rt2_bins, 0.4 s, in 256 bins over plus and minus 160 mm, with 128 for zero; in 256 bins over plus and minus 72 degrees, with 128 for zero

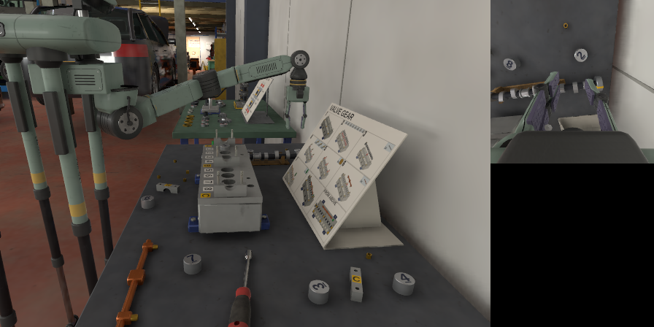R 855 180 146, 0 0 -100, 99 -14 0, 45. Base. Camera 511 -1070 418, 11 94 -33, 99 -11 2

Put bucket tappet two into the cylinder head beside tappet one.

0 128 128 128 128 128 128 159 148 158 126
